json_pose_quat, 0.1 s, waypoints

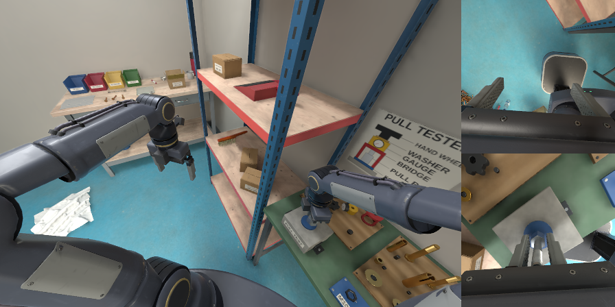R 415 -163 97, 4 -15 -99, -97 -25 0, 27. L 331 315 267, 0 0 -100, 0 -100 0, 110. Base. Camera 52 28 666, 71 24 -66, 33 -95 0
{"right": {"position": [0.415, -0.163, 0.097], "rotation": [0.049, 0.787, -0.612, 0.062], "gripper": 0.027}, "left": {"position": [0.331, 0.315, 0.267], "rotation": [0.001, 1.000, 0.000, -0.001], "gripper": 0.110}, "base": [0.000, 0.000, 0.000]}

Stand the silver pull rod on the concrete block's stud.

{"right": {"position": [0.416, -0.163, 0.096], "rotation": [0.049, 0.788, -0.611, 0.061], "gripper": 0.032}, "left": {"rotation": [0.000, 1.000, 0.000, -0.001]}}
